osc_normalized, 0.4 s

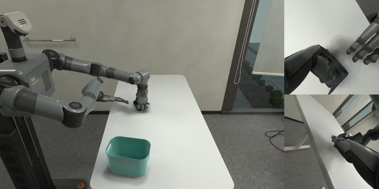R 453 164 14, 21 -4 -98, 81 57 15, 28, tips 58 103 74, 33 142 96, 6 153 102, -22 144 97. L 621 213 38, -15 62 -77, -17 75 64, 45, tips 17 -15 124, 26 -77 125, 6 -75 124, -15 -77 121. Camera 658 -917 711, -1 88 -47, 100 1 -1

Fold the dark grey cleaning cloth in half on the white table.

[0.000, 0.000, 0.000, 0.000, 0.000, 0.000, 0.41, 0.000, 0.000, 0.000, 0.000, 0.000, 0.000, 0.000, 0.000, 0.000, 0.000, 0.000, 0.000, 0.015, -0.025, 0.000, 0.000, 0.000, 0.000, 0.00, 0.001, -0.007, 0.002, -0.001, 0.009, 0.004, 0.000, -0.018, -0.001, 0.000, 0.000, 0.000]
